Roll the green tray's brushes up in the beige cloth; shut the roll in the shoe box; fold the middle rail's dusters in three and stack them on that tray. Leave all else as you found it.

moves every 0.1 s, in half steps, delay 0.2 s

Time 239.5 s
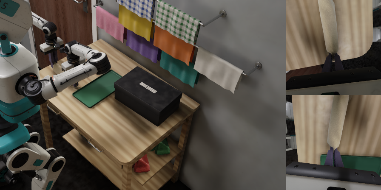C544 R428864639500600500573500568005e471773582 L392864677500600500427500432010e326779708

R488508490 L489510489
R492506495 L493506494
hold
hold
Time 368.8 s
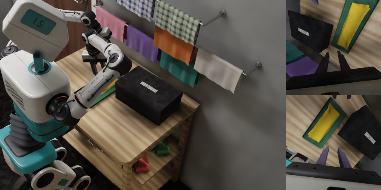C544 R474824611524597497596476485037e495745548 L481824660547588497413547516036e379778684

R558478478498476484503 L519480482498476494500
R561478479500476483500 L520478480498476494500
R565478480500476483500 L521478477500476494503
R571476478502474482500e516498441 L525476476501474491500
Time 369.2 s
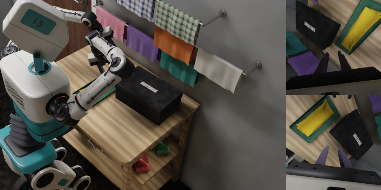C544 R486819606535594501594465503040e498744539 L485820656550586504413550499039e384774682

R575476478504474482503e516502434 L529476474500474487500
R578476481503472480500e518510429 L530476472501472487500
R583476482505472479500e519518426 L532478471503472486503
R584476483507472478500e519524420 L536476470504472483500
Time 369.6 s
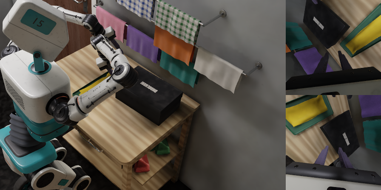C544 R502814602546588511586453520043e502745525 L491814651555583514419556483042e391769678

R582476484509472478504e516530419 L537476467504472483500
R582476486509472478500e514538418 L537476467506472483500
R583476488511474479500e512544419 L537476469508472482503
R580478491513474478500e508550420 L538478471510474481500
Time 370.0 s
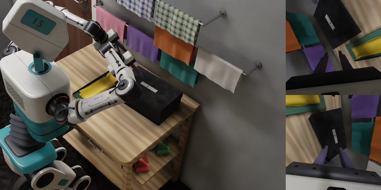C544 R520809599555579527571439534047e506752507 L499809644559575529432566469045e402763670

R574480493513476478500 L538480471510476481500
R569480495513478478500 L536482476512478481500
R565480497516480479503 L535480478512480481500
R557482498518484480500 L533482479514484482500
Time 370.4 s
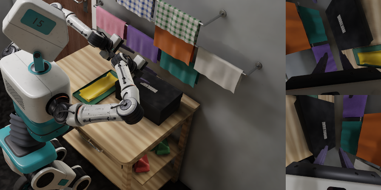C544 R537805597560566544553425540047e508763491 L507805638562564546448577462048e413760658

R551484500518486480500 L530484484514486482503
R542486503518490480500 L526486490515490484500
R531488503517494483500 L522488496516494485500e519496465
R516492503511496489500 L513494500509498490500e507494480
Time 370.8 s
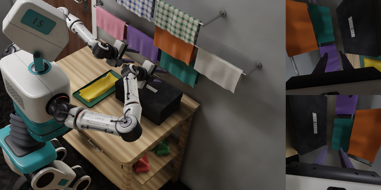C544 R549801597562551559537414535050e507774481 L514801634563550560464587466048e421759647

L504498499e502498495
hold
L500500500500500500500
hold
